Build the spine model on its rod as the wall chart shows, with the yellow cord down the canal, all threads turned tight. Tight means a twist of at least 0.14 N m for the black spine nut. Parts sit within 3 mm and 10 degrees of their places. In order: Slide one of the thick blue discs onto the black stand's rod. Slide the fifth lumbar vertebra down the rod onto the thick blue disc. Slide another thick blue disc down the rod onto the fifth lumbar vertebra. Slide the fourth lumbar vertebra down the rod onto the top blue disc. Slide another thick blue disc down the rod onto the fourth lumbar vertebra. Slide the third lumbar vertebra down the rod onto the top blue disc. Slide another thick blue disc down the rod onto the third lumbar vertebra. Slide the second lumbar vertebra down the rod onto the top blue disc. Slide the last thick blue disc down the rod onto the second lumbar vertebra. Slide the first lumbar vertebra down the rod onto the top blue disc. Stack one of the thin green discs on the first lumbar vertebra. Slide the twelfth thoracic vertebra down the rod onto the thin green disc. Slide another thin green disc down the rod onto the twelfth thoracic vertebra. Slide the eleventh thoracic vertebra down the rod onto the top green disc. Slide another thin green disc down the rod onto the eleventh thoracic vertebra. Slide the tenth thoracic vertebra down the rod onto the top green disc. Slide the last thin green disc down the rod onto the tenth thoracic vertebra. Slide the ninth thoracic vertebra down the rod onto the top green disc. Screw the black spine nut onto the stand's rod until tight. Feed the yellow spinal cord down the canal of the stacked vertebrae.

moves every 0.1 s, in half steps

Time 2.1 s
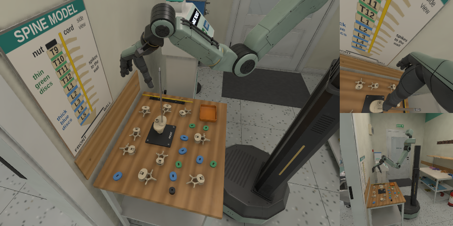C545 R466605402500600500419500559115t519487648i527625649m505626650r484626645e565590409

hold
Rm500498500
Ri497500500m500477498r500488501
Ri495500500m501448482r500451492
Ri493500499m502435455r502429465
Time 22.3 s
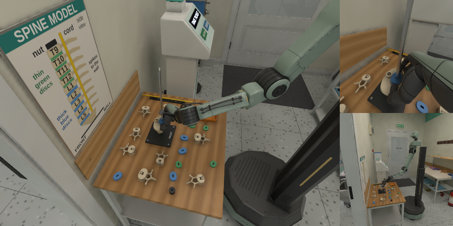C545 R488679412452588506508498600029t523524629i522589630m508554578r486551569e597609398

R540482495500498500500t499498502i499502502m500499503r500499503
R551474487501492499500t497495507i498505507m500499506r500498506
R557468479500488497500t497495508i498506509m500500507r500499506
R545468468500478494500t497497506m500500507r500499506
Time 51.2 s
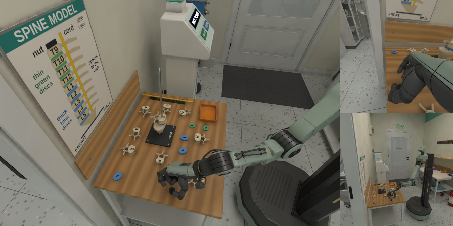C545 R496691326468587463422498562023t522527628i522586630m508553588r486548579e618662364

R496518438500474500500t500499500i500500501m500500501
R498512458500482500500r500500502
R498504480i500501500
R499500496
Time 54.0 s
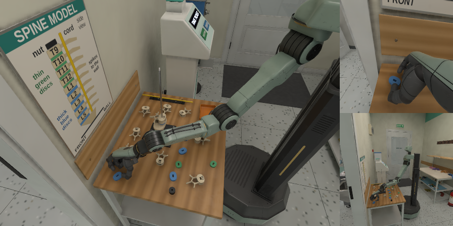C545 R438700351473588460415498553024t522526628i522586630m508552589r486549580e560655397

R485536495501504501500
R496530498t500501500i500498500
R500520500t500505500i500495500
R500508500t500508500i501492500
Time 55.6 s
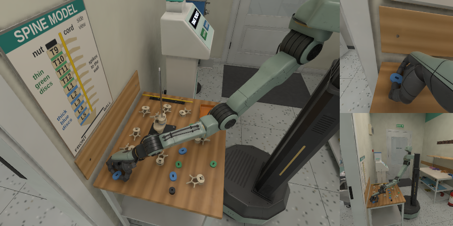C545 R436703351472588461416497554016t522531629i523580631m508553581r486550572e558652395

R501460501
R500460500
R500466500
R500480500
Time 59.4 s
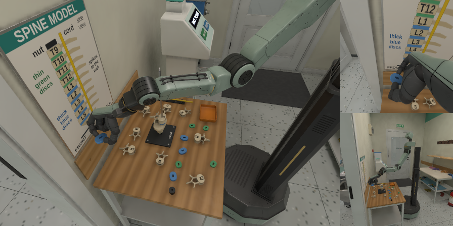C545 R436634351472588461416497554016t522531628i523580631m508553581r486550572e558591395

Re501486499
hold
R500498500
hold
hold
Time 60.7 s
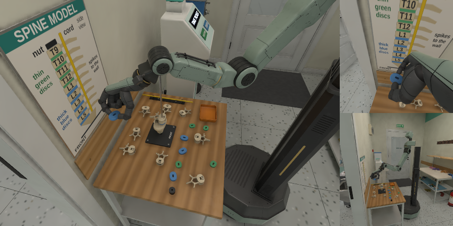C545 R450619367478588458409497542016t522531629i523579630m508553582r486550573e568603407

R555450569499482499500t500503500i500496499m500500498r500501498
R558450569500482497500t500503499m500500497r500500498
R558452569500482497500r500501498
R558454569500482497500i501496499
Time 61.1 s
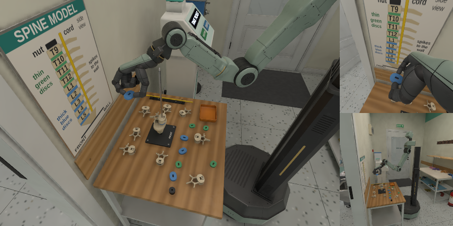C545 R463608382483588455405497530016t522531629i523579630m508553579r486550570e573608417

R559456571500482497500
R558460572500482497500
R561466572500482497500
R561472572499482499500
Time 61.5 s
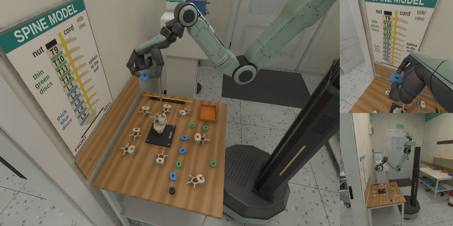C545 R477600398489588453402498518016t522531629i523579631m508553578r486551570e576611425

R558480569499484499500
R548488556500488497500
R534492542500490497500
R519496523
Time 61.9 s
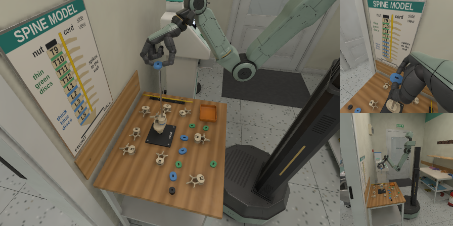C545 R488596410494588452400498508016t522531629i524579631m508553578r486551570e579612433

R507500510
Rt500502499
Rt501501499i500497499m500500501r500499501
Rm500500502r500499502
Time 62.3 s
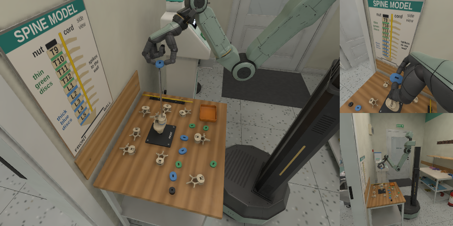C545 R488596411495588452400498507016t522531629i523579631m508553578r486551570e579612434

R499504499m500500503
R496512498497502500500t500501499r500500502
R496516498496502501500
R499514499
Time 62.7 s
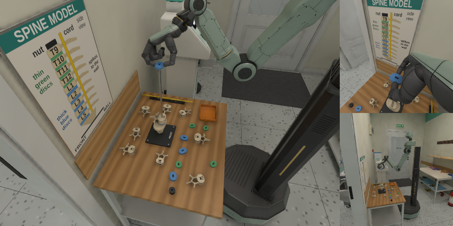C545 R488598411494587451400498508016t523531629i523580631m508553581r486550572e581613433

R500508500
R500504500
hold
hold
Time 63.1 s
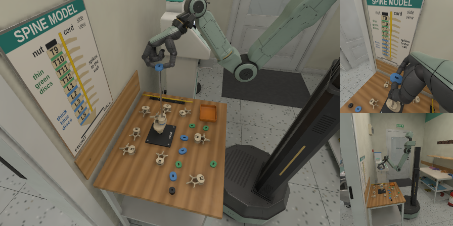C545 R488600411494587451400498508016t523531629i523580631m508553581r486550572e582614433

R500500500
R500510500
R500522500
R501528501
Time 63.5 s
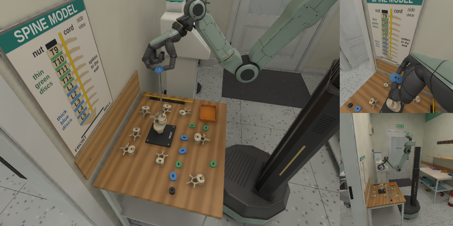C545 R488603411494587451400498508016t523531629i523580631m508553581r486550572e583614433

R501530501
R500548500
R500568500
R500580497
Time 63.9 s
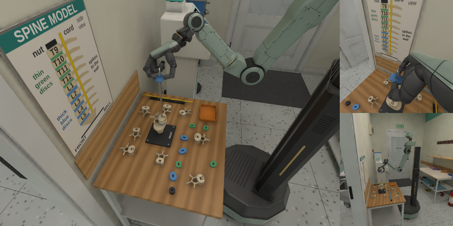C545 R488615411494587450400498508016t523531629i523580631m508553581r486550572e590617432

R501584499
R501588499t499501500
R500588500t499502499i501496498
R500586500m500500499r500500499
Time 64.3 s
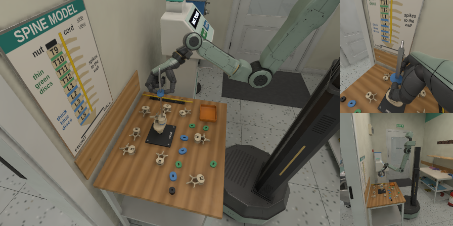C545 R488635411495587450400498508016t522531629i523579630m508553581r486550572e599621431

R500586500m500500498r500500498
R500588500
R500588500t500502499m500500498r500500498
R501586499
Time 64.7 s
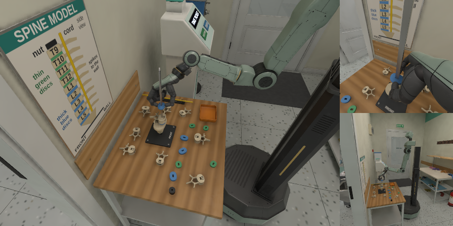C545 R488655411495587450400498508016t522532629i523580630m508553579r486550570e605622430

R500582500
R500570500
R500552500i500497499
R500528500t500501500i500499500
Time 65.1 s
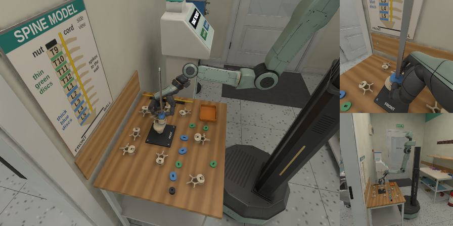C545 R488668411494587450400498508016t522532629i523580630m508553579r486550570e607623430

R500510500t500499500i500501500
R500502500
Rt500499500i500501500
Rt500499500i500501500
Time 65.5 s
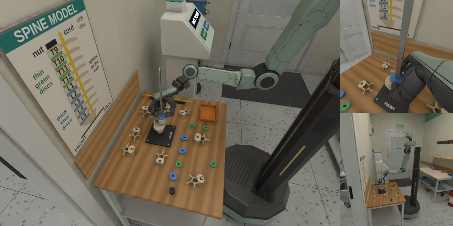C545 R488669411494587450400498508018t522530629i523581630m508553579r486550570e607623430

Rt500498500i500502500
Rt500498500
Rm500500501r500500501
R500498503m500499505r500499505
R502490520m500500507r500499507
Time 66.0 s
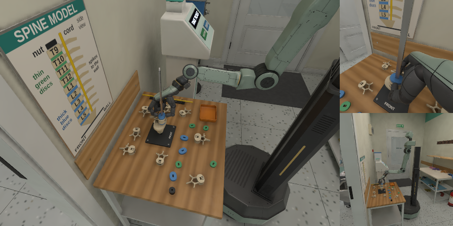C545 R488669411494587451400498508021t522528629i523583630m508553580r486550571e607623430

R505482540t500499500i499502500m500500507r500499507
R513472557500492500500t500496500i499506500m500500506r500499505
R526466561500484500500t499492503i498509503
R536472546500476500500t497492506i498509507r500500502
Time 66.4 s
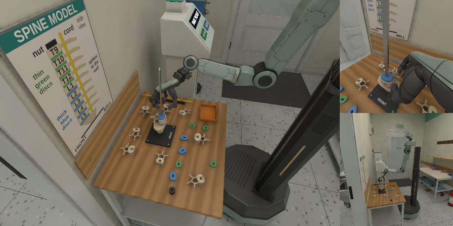C545 R491663423496587450400497503027t522524630i522588631m508552588r486548578e607622433

R542484526500468500500i498506507m500500501r500500501
R545494512500464500500
R542502504500462500500t500498502
R540510498499462499500t500499502
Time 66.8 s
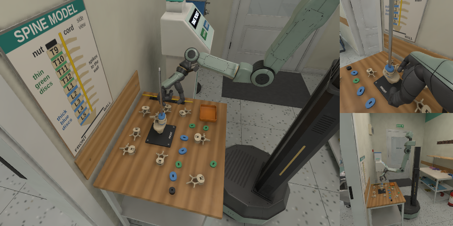C545 R501661426508587451403496477036t519519635i520595638m508552589r486548579e605622436

R537516495499464499500
R536518491501464499500t501500501
R533520488501464499500t501500500
R531524487499464499500
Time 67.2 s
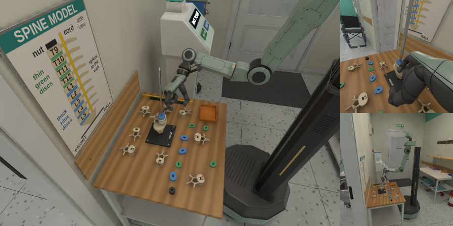C545 R510665425521587456413497451036t520518637i520595638m508552589r486548579e602621438

R529528484499464499500
R527530482500464500500
R526530481501464499500
R524530479500464497500
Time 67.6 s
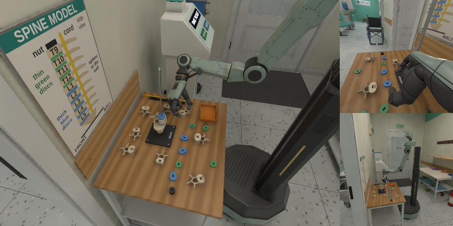C545 R517672421533587463430497429036t520518637i520595638m508552589r486548579e597619438

R523530481500466500500
R522532479500466500500
R520530478500464500500
R520530478500464500500
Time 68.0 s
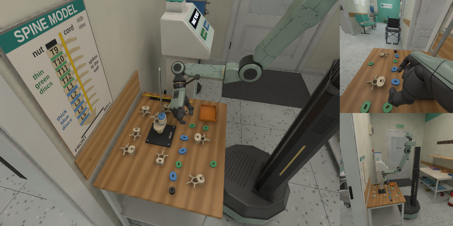C545 R522679417542587474452497412036t520518637i520595638m508552589r486548579e590617438

R519532479500466500500
R520532478500466500500
R519530476500466500500
R517528478501466501500
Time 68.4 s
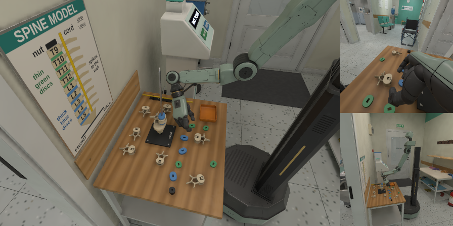C545 R527687412548587486477497403036t520518637i520595638m508552589r486548579e582613436

R516526479501470501500
R513520485500478500500
R510514490500484500500
R503506494
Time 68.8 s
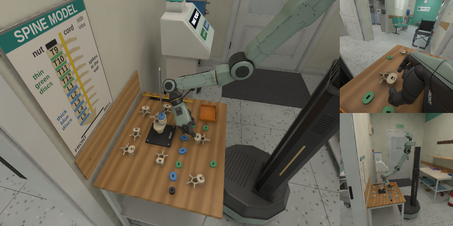C545 R530691409549587495496497400036t520518637i520595638m508552589r486548579e577611433

hold
hold
R513514485
R525530471
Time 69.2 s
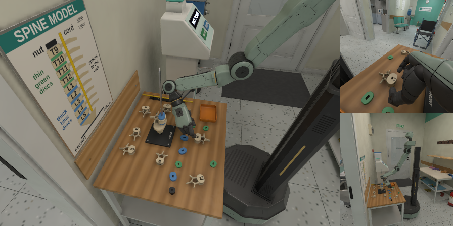C545 R531693407549587496496497400036t520518637i520595638m508552589r486548579e577611433

R525540474
R513542485
R504536493
R499524499t500502497i500498497
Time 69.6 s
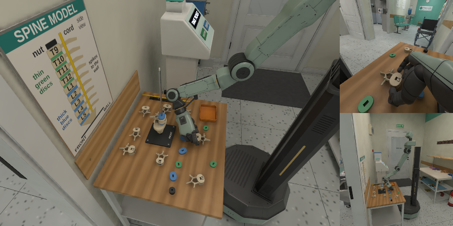C545 R535702403550587496497497400036t520518637i520595638m508552589r486548579e576610431

R500514500t502505492i502495492
R500506500t502508493i502492493
Rt501504495i501496496
Rt499499502i500500501
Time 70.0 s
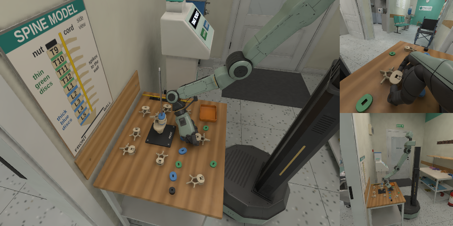C545 R535704403549587496496497400029t522523630i522590631m508552589r486548579e574609431

Rt499501502i500497500m500500498r500500499
Rt500505502i501494499m500500496r500500496
Rt500508499i501493498
Rt501507498i501493497m500500496r500500496
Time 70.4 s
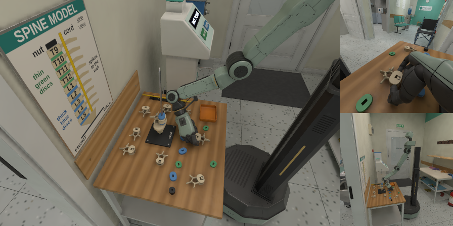C545 R535704403549587496496497400028t521523632i522589632m508552586r486548576e574609431

Rm500500496r500500497
Ri501494498m500500496r500500497
Rm500500496r500501497
R500494500m500500496r500501497
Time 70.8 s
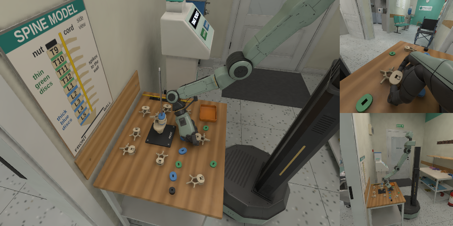C545 R535704403549587496496497400028t522523631i522588631m508552581r486549573e574609431

R500488500
R500486500m500500497r500501497
R500482500
R500474500t500507498m500501498r500501498
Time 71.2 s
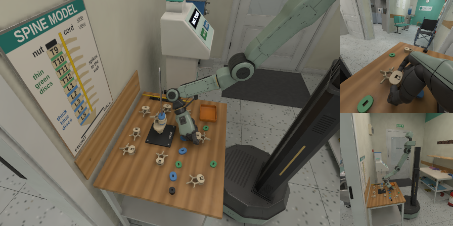C545 R535700403549587496496497400028t522523631i522588631m508553577r486550569e577611431

R503464500r500501498
R500464500
R500470500
R500482500
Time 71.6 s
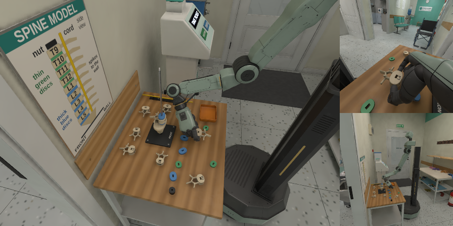C545 R535693403549587496496497400029t521523631i522588631m508553576r486551567e582614431

hold
R500500500
hold
B499500500
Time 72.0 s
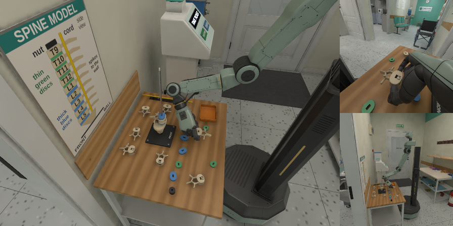C545 R535692403549587496496497400029t521523631i522588631m508553576r486551567e583614431

B492500500
B478500500
B465500500
B458500500
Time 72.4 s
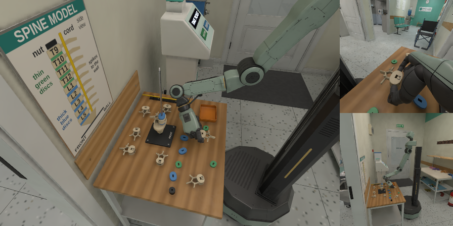C545 R541693398550587495496497400029t521523631i522588631m508553576r486551567e590614426

B457500499
B463500499
B475500500
B490500500
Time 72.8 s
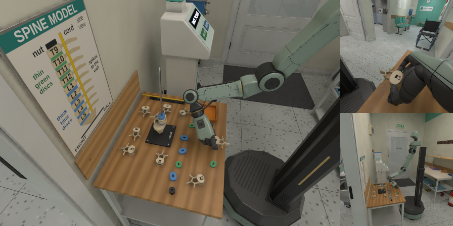C545 R555692388549587496496497400029t521523631i522588631m508553576r486551567e603614416

hold
hold
hold
hold
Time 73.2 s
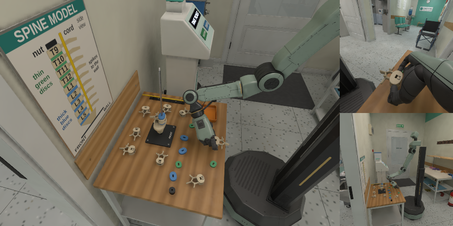C545 R555693389549587496496497400029t521523631i522588631m508553576r486551567e603614416

hold
hold
hold
R493488504500510500500
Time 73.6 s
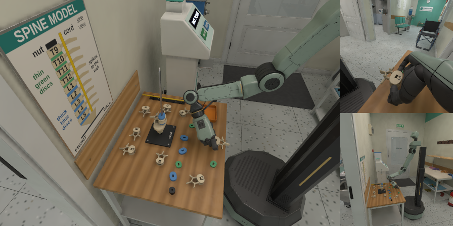C545 R555692389549587496496497400029t521523631i522588631m508553576r486551567e603614416

R484472507500520500500
R479460509501528501500
R474456511501534501500
R474454511500536500500t502507498i501495499m500501499r500501500
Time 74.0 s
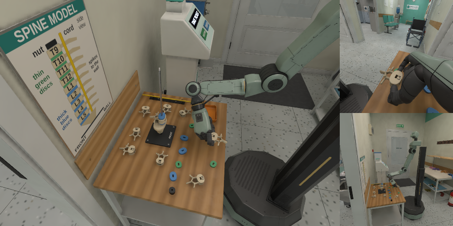C545 R550684390547587486476498403029t521523631i522588631m508553576r486551567e609617418

R473452512500538500500
R473452512500538500500
R477452511501536499500
R474450511501536499500
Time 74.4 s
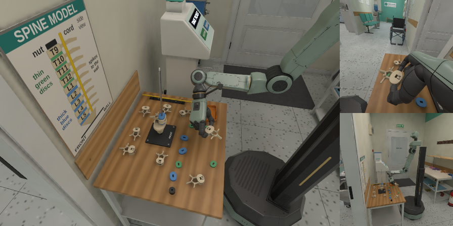C545 R544673392541588474449499414029t523524631i522589631m508554575r486552567e616619419

R474452511500536500500
R477452511501536501500
R477450511501536501500
R477450511500538500500
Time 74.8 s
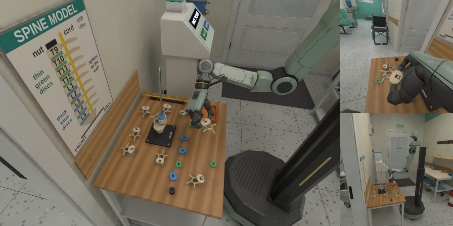C545 R538662394531588465427499432029t523524631i522589631m508554575r486552567e622621419

R479452512501538499500
R479452512501536499500
R477450511500536500500
R477450511500536500500
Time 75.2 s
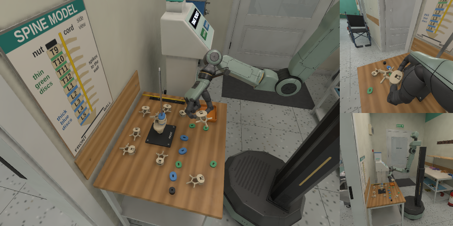C545 R532651397521588458410500456029t523524631i522589631m508554575r486552567e627622418

R480450511500536500500
R480450511500536500500
R480450511500536500500
R480450511500536500500
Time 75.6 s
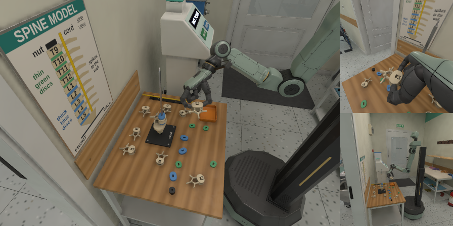C545 R527640399508588453401500483029t523524631i522589631m508554575r486552567e629623417

R479450509499536501500
R480452511499536501500
R481452512500538500500
R481450510500538500500
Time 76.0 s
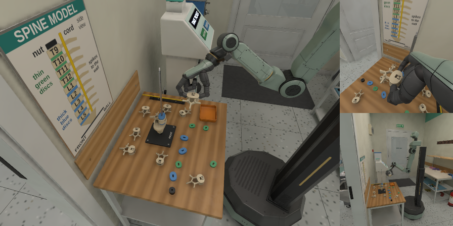C545 R522629402494588452401500513029t523524631i522589631m508554575r486552567e629623416

R481452510499536501500
R480452511499536501500
R480452511499536501500
R481454510499536501500
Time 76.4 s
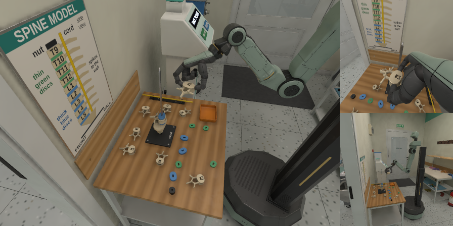C545 R517618404480587455408500540029t523524631i522589631m508554575r486552567e626622415

R481454510499536501500
R481454510500536503500
R481456510500536503500
R479456509499536501500
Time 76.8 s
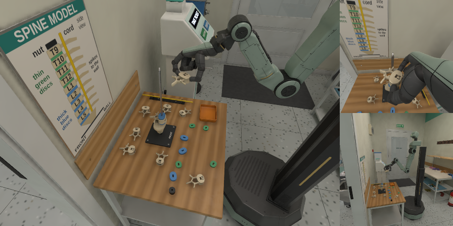C545 R512607407466586462424499565029t523524631i522589631m508554575r486552567e619621413

R477458508499536501500
R477462508501536501500
R476464507501538501500t499506499
R472466505500538503500
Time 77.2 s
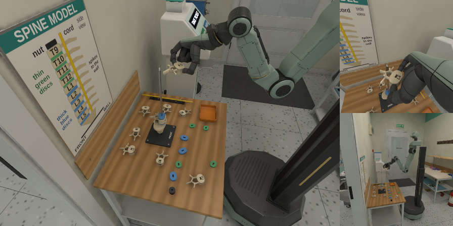C545 R506599409455585473445498584029t523524631i522589631m508554575r486552567e609617408

R469470505501536501500
R466476505500536500500
R463480502500536500500
R463486502501536499500
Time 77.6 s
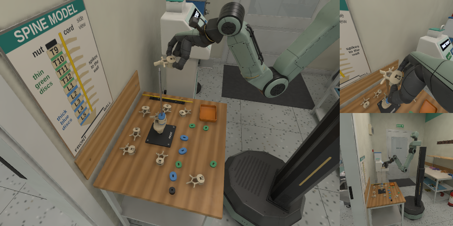C545 R499593411449585486471498596029t521524631i522589631m508554575r486552567e597611402

R463492502501536499500
R465500501500536497500
R467506501500532497500
R476508501500524497500
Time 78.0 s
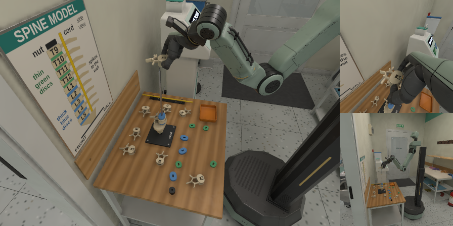C545 R491593412448586500498498600029t521524631i522589631m508554575r486552567e587603397

R484508501500516497500
R493504501501508499500
R500502500500502500500
hold
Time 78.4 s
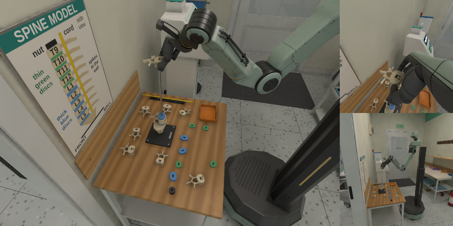C545 R488594412450586505506498600029t521524631i522589631m508554575r486552567e585601396

hold
R496506498
R494514497501502501500
R497516497
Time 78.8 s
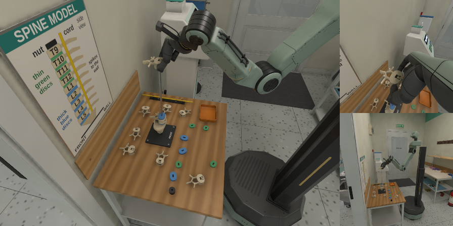C545 R488596412449586505506498600029t521524631i522589631m508554575r486552567e585601396

R500512500
R501506501
hold
Rt501506498i500494499
